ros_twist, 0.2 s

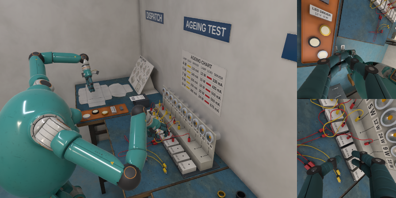R 535 -232 151, 57 8 -82, 73 -51 46, 24, tips 0 -21 146, 12 20 147, -12 20 146. L 360 395 230, -2 -51 -86, -3 -86 51, 0, tips 0 5 144, 12 -3 146, -12 -3 146. Base. Camera 36 -984 824, 44 78 -45, 86 -51 -3

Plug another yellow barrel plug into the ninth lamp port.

right_twist: {linear: {x: -0.064, y: -0.143, z: -0.079}, angular: {x: -0.59, y: 0.99, z: 0.80}}
right_gripper: {position: 0.024}
right_thumb: {thumb_x: 0.000, thumb_y: 0.000, thumb_z: 0.000}
right_index: {index_x: 0.000, index_y: 0.000, index_z: 0.000}
right_middle: {middle_x: 0.000, middle_y: 0.000, middle_z: 0.000}
left_twist: {linear: {x: 0.000, y: 0.000, z: 0.000}, angular: {x: 0.00, y: 0.00, z: 0.00}}
left_gripper: {position: 0.000}
left_thumb: {thumb_x: 0.000, thumb_y: 0.000, thumb_z: 0.000}
left_index: {index_x: 0.000, index_y: 0.000, index_z: 0.000}
left_middle: {middle_x: 0.000, middle_y: 0.000, middle_z: 0.000}
cmd_vel: {linear: {x: 0.000, y: 0.000}, angular: {z: 0.00}}
